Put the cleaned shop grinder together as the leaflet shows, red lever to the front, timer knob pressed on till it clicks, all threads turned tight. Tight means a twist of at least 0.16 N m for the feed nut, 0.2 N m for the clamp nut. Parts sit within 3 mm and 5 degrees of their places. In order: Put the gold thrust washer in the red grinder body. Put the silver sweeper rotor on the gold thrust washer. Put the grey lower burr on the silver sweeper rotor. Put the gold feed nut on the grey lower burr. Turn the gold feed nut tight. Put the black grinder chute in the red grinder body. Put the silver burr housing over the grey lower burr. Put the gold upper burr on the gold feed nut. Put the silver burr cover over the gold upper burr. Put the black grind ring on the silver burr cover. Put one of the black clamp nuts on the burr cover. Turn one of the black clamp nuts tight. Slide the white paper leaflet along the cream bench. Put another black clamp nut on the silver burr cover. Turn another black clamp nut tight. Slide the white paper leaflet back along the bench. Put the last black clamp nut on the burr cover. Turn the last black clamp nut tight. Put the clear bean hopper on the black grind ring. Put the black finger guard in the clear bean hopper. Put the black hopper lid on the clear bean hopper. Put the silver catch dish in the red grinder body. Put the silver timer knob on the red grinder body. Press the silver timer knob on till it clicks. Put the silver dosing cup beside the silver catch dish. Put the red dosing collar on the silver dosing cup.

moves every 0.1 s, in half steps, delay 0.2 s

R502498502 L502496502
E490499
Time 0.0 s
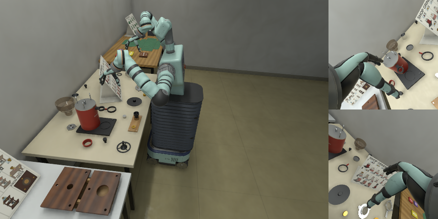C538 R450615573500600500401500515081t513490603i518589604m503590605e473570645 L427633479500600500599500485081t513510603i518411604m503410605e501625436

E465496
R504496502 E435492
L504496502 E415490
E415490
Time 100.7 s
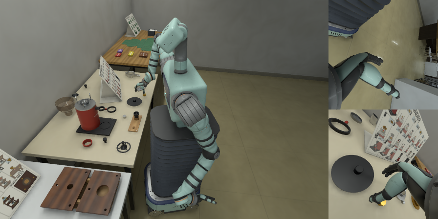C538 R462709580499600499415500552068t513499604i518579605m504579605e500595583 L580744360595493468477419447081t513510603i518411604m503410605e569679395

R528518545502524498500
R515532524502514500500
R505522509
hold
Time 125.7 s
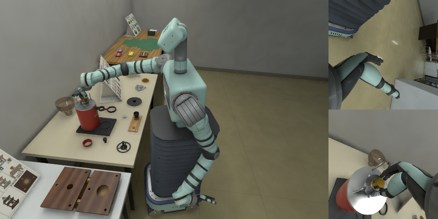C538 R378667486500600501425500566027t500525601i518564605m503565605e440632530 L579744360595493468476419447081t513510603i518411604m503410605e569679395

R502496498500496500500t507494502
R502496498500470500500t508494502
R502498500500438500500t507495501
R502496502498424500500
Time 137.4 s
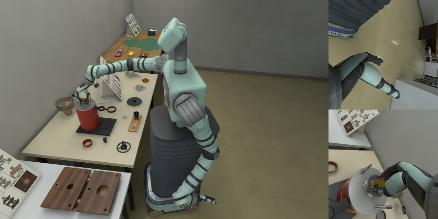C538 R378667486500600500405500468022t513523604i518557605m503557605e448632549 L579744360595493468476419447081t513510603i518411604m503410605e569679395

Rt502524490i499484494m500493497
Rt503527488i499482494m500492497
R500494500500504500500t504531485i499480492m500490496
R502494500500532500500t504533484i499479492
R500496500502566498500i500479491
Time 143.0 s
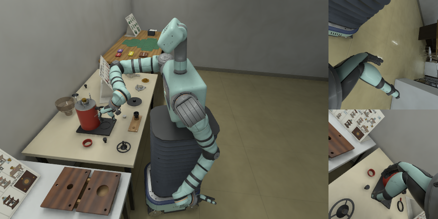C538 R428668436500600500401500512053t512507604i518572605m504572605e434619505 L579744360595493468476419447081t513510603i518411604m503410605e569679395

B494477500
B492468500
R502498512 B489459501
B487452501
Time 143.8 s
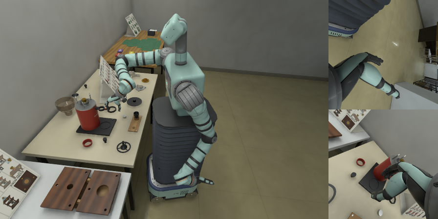C538 R432668469500600500401500512053t512507604i518572605m504572605e438619539 L584744394595493469477419446081t513510603i518411604m503410605e574679429

B483437501
B483438501
B484441501
B486447501
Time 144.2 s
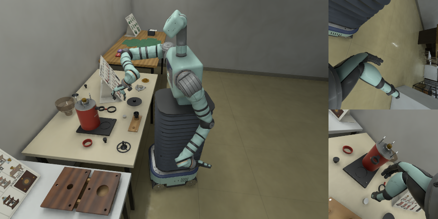C538 R435668499500600500401500512053t512507604i518572605m504572605e441619568 L588744423595493469477419447081t513510603i518411604m503410605e577679458

B488453500
B489460500
B491469501
B494478501
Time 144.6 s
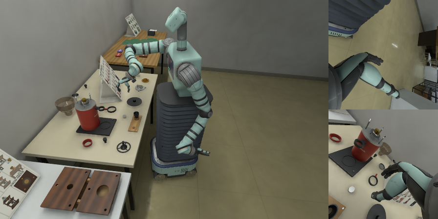C538 R438668521500600500401500512053t512507604i518572605m504572605e444619590 L590743446595493469477419447081t513510603i518411604m503410605e580679480

B497488500
hold
hold
hold
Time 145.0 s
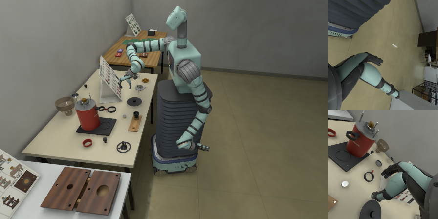C538 R439668527500600500401500512053t512507604i518572605m504572605e444619596 L591743452595493469477419447081t513510603i518411604m503410605e581679486

hold
hold
R503498506
R502508502e493476495 L502506502e493510509
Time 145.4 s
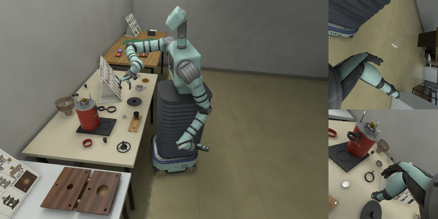C538 R439668526500600500401500512053t512507604i518572605m504572605e444619596 L591744451595493469477419446081t513510603i518411604m503410605e581679486

R500526500e488456487 L502522500e486528518
R498540500500500498500e486462482 L502536500500500498500e482542518
R500546500e487474479 L502546502e480548517
R500546500e489484477 L502546502e480546515
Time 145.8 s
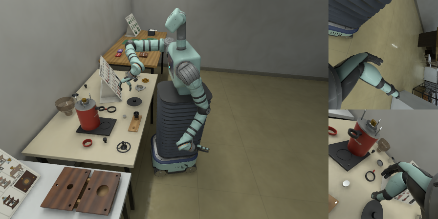C538 R438674526501600500401500512053t512507604i518572605m504572605e442613594 L591749451595493470477419446081t513510603i518411604m503410605e578685489

R502538502e493488477 L500540502e484542514
R504530501e495486478 L500534500e486540514
R504520501e499482478 L500530500e486540520
R504506501500500502500e505470479 L498516500500502502500e487532524
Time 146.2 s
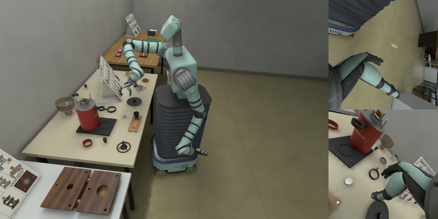C538 R438684526501600500401501512053t512507604i518572605m504572605e440610588 L591759451595492470476419446081t513510603i518411604m503410605e574695492

R502496502e508472485 Le490514517
hold
hold
hold
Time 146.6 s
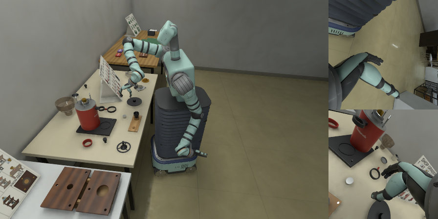C538 R438685526500600500401500512053t512507604i518572605m504572605e442605585 L591761451595493469477419446081t513510603i518411604m503410605e572698496

R504504483500492500500
R510512465500484500500
R527524454500476500500
R546534450500470500500
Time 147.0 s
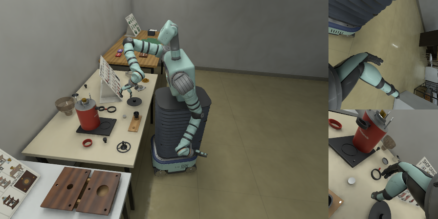C538 R439687522500600500400500506053t512507604i518572605m504572605e442607582 L591761451595493469477419447081t513510603i518411604m503410605e572698495

R558534450498468500500
R565532454498468498500
R563530458500470498500 L500498502
R556530465498476500500
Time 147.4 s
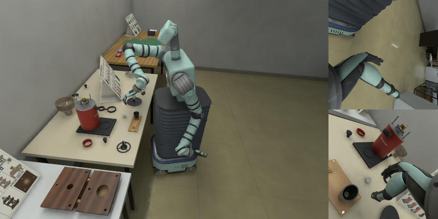C538 R451695511500600501402500482053t512507604i518572605m504572605e443615573 L591761451595493469477419446081t513510603i518411604m503410605e572698495

R534534482498486500500
R512536497
R502522502
hold
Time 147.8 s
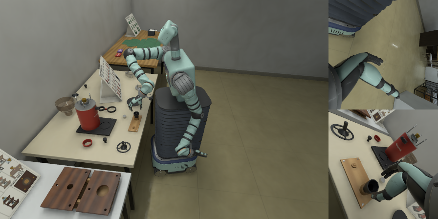C538 R459703506500600501404500471053t512507604i518572605m504572605e444622566 L591761451595493469477419446081t513510603i518411604m503410605e572698495

hold
R502498502
hold
hold
R500498504
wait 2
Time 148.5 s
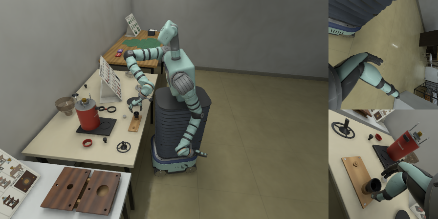C538 R459704506500600500404500471053t512507604i518572605m504572605e444623566 L591761451595493469476419446081t513510603i518411604m503410605e572698495

hold
R500512502
R500526500
R500530500
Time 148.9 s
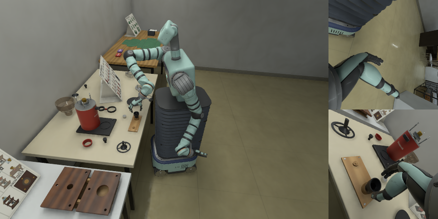C538 R459705506500600500404500471053t512507604i518572605m504572605e444624566 L591761451595493469477419446081t513510603i518411604m503410605e572698495

R500526502
R502514504
hold
hold
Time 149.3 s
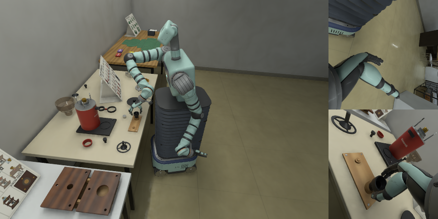C538 R458711506500600500404500471053t512507604i518572605m504572605e445629566 L591761451595493469476419446081t513510603i518411604m503410605e572698495

hold
Rt501506500i500495500m500495500
hold
Rt500506500i500495500m500495500
Rt500505500i500495500m500495500
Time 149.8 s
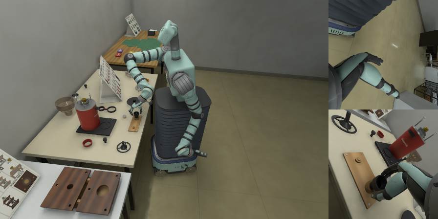C538 R459711506500600500404500471046t513510604i518569605m504569605e445629566 L591761451595493469476419446081t513510603i518411604m503410605e572698495

Rt500504500i500495500m500495500
Rt500504500i500495500m500495500
Rt500499500i500501500m499495500
Rt500502500i500499500m499500500
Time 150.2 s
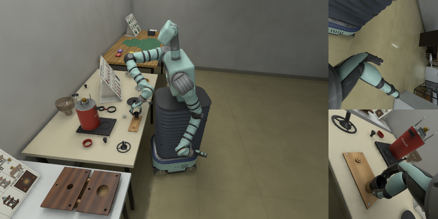C538 R459711506500600500404500471038t513514604i518564605m504564605e445629566 L591761451595493469476419446081t513510603i518411604m503410605e572698495

Rt501509499i500495499m500499499
Rt501516498i500491499m500497499
Rt500512498i500493499
R500496502t500512498i500492499m500495499
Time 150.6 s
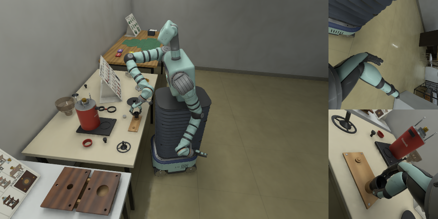C538 R459711506500600500404500471036t513515604i518564605m503564605e445629566 L591761451595493469476419446081t513510603i518411604m503410605e572698495

R500484502i499491499
R502462502m501494499
R492442497498496500500t501512498
R473428491500490500500t501513498
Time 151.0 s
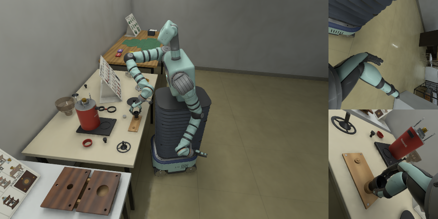C538 R459707506500600500404500471035t513515604i518563605m503563605e444626566 L591761451595493469476419446081t513510603i518411604m503410605e572698495

R456426485500486500500i500491498
R443428479500482500500
R434432474500478500500t501514497
R432436470498478500500t501515497
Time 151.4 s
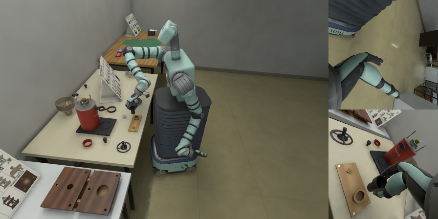C538 R449692503501600500408501461035t513515605i518563605m504563605e442617574 L591761451595493469476419446081t513510603i518411604m503410605e572698495

R432438468498478500500t501517496i499490498
R431440466498478500500m500494498
R429444466498478500500
R426446469498478502500
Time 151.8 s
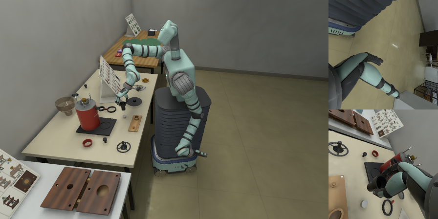C538 R434678495501600500416501446035t513515604i518563605m504563605e441615579 L591761451595493469476419446081t513510603i518411604m503410605e572698495

R424446469498480502500
R424448471498480500500
R424452471498478500500
R422454473498480502500
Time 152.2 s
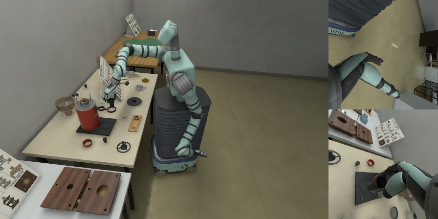C538 R416667487502600500426501433035t513515604i518563605m504563605e441616577 L591761451595493469476419446081t513510603i518411604m503410605e572698495

R441478481500484502500
R473516491
R494528499498498502500
R502514502
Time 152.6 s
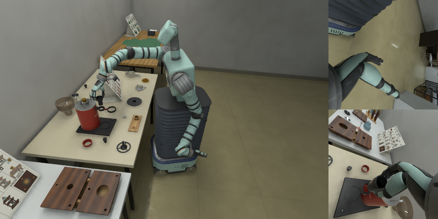C538 R404663483502600501434502425035t513515604i518563605m504563605e443620570 L591761451595493469477419446081t513510603i518411604m503410605e572698495

hold
hold
hold
hold
R506506503500500502500
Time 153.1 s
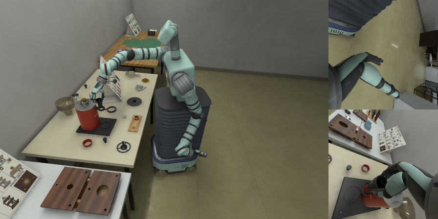C538 R404666483501600500435500424035t513515604i518563605m504563605e443622571 L591761451595493469477419446081t513510603i518411604m503410605e572698495

R509514505
R506518503
R504520501
R502528502
